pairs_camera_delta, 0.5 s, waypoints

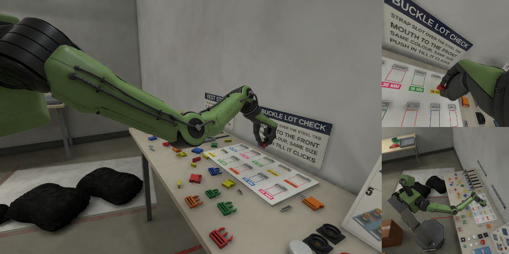R 292 64 757, 4 95 31, 99 -7 8, 5, tips 15 37 124, 24 58 125, 7 56 125, -10 43 56. Base. Camera 439, 1 -95 -32

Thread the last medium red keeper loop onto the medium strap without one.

position x=+0 y=+1 z=-2 rotation rx=+0.0 ry=+0.1 rz=-0.2 grip=-5 thumb thumb_x=+1 thumb_y=+13 thumb_z=-4 index index_x=-1 index_y=-6 index_z=-2 middle middle_x=-1 middle_y=-8 middle_z=-4 ring ring_x=+0 ring_y=+0 ring_z=+0 | base forward=+12 left=+0 turn_left=+2.4
